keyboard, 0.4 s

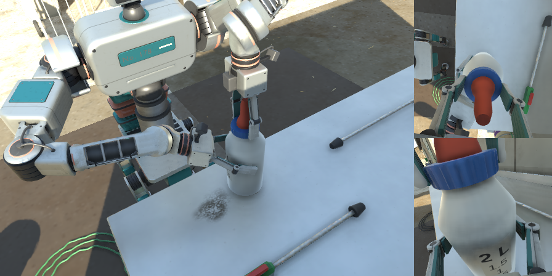R 71 650 603, 94 34 5, 5 0 -100, 109. L 60 527 603, 1 100 -1, 41 -1 -91, 75. Camera 1598, -5 69 72, 100 8 0

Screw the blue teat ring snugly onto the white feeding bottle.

R> x6 L> a1 r1 e9 x9
